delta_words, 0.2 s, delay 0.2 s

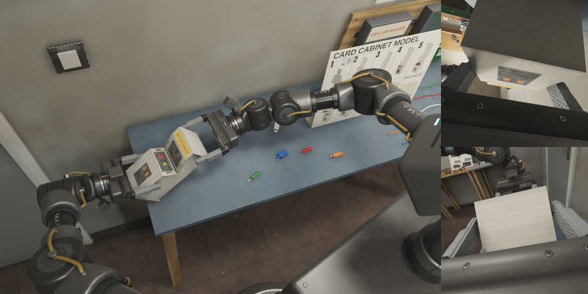R -33 815 549, -89 14 -44, -45 0 89, 105. L -147 872 493, 88 19 43, -44 0 90, 95. Camera 979, 5 83 55, 100 -6 0

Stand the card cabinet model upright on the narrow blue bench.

R left 10 down 1 near 5 tipaway 0 L right 0 tipaway 0 close 4
